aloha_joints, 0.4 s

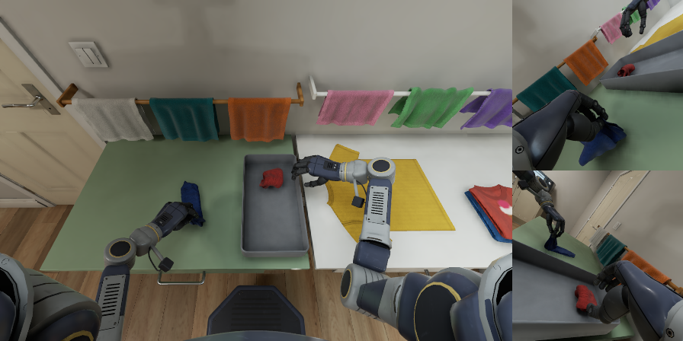R joints 22 18 -2 77 66 -91 -85, 486 -154 953, 17 44 -88, 33 82 47, 37, tips 15 21 124, 21 73 125, 4 73 125, -13 73 122, -28 76 109. L joints -20 -26 37 98 80 -47 -82, 383 220 882, 38 -22 -90, -77 46 -44, 0, tips 18 -48 121, 30 -54 125, 4 -54 125, -12 -49 122, -28 -51 109. Torso joints 708. Base. Head 0 55. Camera 104 0 1559, 57 0 -82, 0 -100 0
[-0.357, -0.458, 0.640, 1.716, 1.404, -0.812, -1.429, 0.00, 0.018, -0.048, 0.121, 0.030, -0.054, 0.125, 0.004, -0.054, 0.125, -0.012, -0.049, 0.122, -0.028, -0.051, 0.109, 0.391, 0.314, -0.032, 1.343, 1.144, -1.593, -1.485, 0.38, 0.015, 0.021, 0.124, 0.021, 0.073, 0.125, 0.004, 0.073, 0.125, -0.013, 0.073, 0.122, -0.028, 0.076, 0.109, 0.708, 0.000, 0.000, 0.000, 0.000, 0.961]

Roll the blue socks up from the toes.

[-0.210, -0.563, 0.466, 1.663, 1.624, -0.673, -1.680, 0.00, 0.020, -0.073, 0.106, 0.019, -0.036, 0.117, 0.005, -0.044, 0.120, -0.012, -0.049, 0.122, -0.028, -0.051, 0.109, 0.391, 0.314, -0.032, 1.343, 1.144, -1.593, -1.485, 0.39, 0.015, 0.021, 0.124, 0.021, 0.072, 0.125, 0.004, 0.073, 0.125, -0.013, 0.073, 0.122, -0.028, 0.075, 0.109, 0.708, 0.000, 0.000, 0.000, 0.000, 0.961]
